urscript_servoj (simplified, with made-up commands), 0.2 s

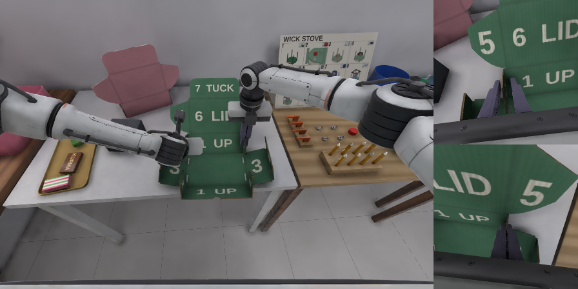R joints 81 11 -98 52 91 -79 40, 568 -102 50, -6 0 -100, 2 -100 0, 2. L joints 88 23 -125 102 30 -62 111, 565 108 49, 68 1 -74, 2 -100 0, 24. Torso joints 387. Base. Head 0 52. Camera 145 0 569, 62 0 -78, 0 -100 0
right: servoj([1.4050, 0.1943, -1.7088, 0.9114, 1.5852, -1.3826, 0.7020])
right: rq_move(251)
left: servoj([1.5425, 0.4004, -2.1815, 1.7865, 0.5178, -1.0786, 1.9444])
left: rq_move(207)
set_torso([0.387])
set_base([0.000, 0.000, 0.0000])
set_head([-0.0016, 0.9003])

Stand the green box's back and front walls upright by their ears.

right: servoj([1.4155, 0.2528, -1.7247, 1.0498, 1.5331, -1.3283, 0.7923])
right: rq_move(255)
left: servoj([1.5799, 0.4311, -2.1644, 1.8953, 0.5298, -1.1509, 1.9541])
